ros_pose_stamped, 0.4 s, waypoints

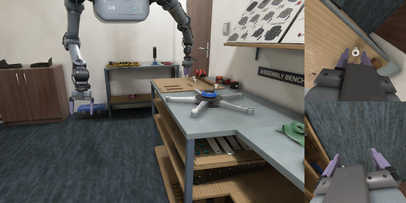R 171 -296 -10, 4 -11 -99, -21 -97 10, 94. L -349 631 52, 0 0 -100, -34 94 0, 39. Base. Camera 1268 -228 363, -91 29 -30, 31 95 -3
right_pose: {position: {x: 0.1715, y: -0.2957, z: -0.0105}, orientation: {x: 0.993, y: -0.103, z: 0.024, w: 0.055}}
right_gripper: {position: 0.0940}
left_pose: {position: {x: -0.3495, y: 0.6305, z: 0.0516}, orientation: {x: -0.174, y: 0.985, z: -0.001, w: 0.001}}
left_gripper: {position: 0.0392}
base: {forward: 0.0000, left: 0.0000, turn_left: 0.000}

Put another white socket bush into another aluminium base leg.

right_pose: {position: {x: 0.1709, y: -0.2953, z: -0.0108}, orientation: {x: 0.993, y: -0.103, z: 0.024, w: 0.051}}
left_pose: {position: {x: -0.3489, y: 0.6324, z: 0.0436}, orientation: {x: -0.173, y: 0.985, z: 0.002, w: 0.001}}
base: {forward: -0.0005, left: 0.0001, turn_left: 0.000}
